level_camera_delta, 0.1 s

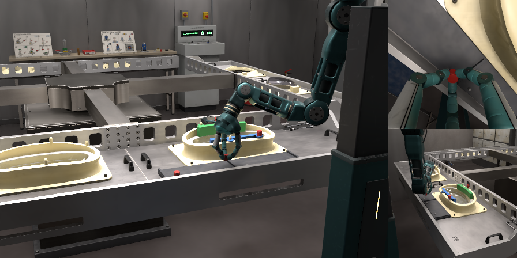R 118 554 1499, -3 100 0, 80 3 60, 13, tips 0 -14 151, 13 8 151, -13 8 152. Base. Camera 1523, 0 29 96, 100 0 0

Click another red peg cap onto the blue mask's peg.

R507466551501503506507t500526484i468481473m533481473 B500500500
